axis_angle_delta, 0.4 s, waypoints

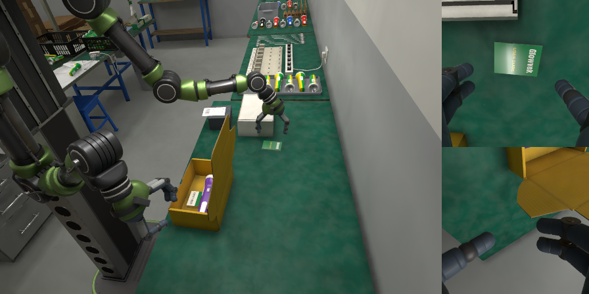R 418 -256 270, 44 40 -80, 9 87 48, 43, tips 0 -30 129, 12 30 131, -12 30 130. L 648 338 93, -2 0 -100, 99 -11 -3, 95, tips 0 56 146, 12 -56 147, -12 -56 147. Base. Camera 669 -631 796, -20 75 -63, 98 17 -11

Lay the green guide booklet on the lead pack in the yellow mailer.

right position: 0.0 0.0 0.0; rotation: -0.18 0.98 0.08 0.1; gripper: 4.3; thumb: 0.0 0.0 0.0; index: 0.0 0.0 0.0; middle: 0.0 0.0 0.0
left position: 0.0 0.1 -8.1; rotation: 0.21 -0.57 0.80 0.6; gripper: 9.6; thumb: 0.0 0.0 0.0; index: 0.0 0.0 0.0; middle: 0.0 0.0 0.0
base: 0.0 0.0 0.0
